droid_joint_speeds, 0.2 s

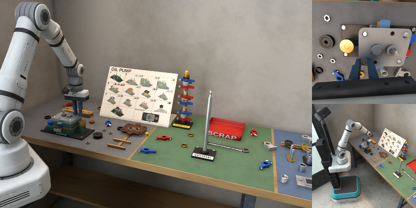R joints -36 30 110 0 39 0, 466 292 899, 1 0 -100, -59 81 0, 16. Torso joints 483. Base. Camera -112 -967 1459, 62 70 -35, 76 -65 3

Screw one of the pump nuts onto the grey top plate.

[-0.01, 0.00, 0.00, -0.02, 0.00, 2.24, 1.00, 0.000, 0.000, 0.000, 0.00]
